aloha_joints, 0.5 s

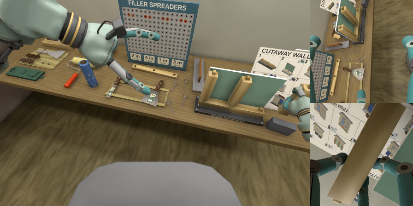R joints 75 82 -114 103 -3 -61 49, 521 -612 201, 83 -45 -31, 47 88 -2, 38, tips 0 -35 147, 18 15 144, -17 16 144. L joints 78 41 -48 128 -113 90 -111, 423 37 440, 22 -71 -67, -97 -20 -10, 142, tips 0 82 147, 71 -41 147, -71 -41 147. Torso joints 461. Base. Head 0 51. Camera 101 -2 690, 62 0 -78, 0 -100 0
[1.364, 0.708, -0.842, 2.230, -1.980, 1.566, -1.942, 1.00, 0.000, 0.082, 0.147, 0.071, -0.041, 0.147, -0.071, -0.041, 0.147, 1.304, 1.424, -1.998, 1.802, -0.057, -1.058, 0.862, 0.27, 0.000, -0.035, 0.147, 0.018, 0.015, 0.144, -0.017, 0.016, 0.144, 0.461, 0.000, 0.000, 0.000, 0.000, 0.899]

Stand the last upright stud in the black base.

[1.364, 0.707, -0.843, 2.230, -1.981, 1.566, -1.941, 1.00, 0.000, 0.082, 0.147, 0.071, -0.041, 0.147, -0.071, -0.041, 0.147, 1.351, 1.377, -2.044, 1.879, -0.155, -1.004, 0.835, 0.17, 0.000, -0.018, 0.141, 0.015, 0.005, 0.141, -0.015, 0.004, 0.141, 0.461, 0.000, 0.000, 0.000, -0.001, 0.899]
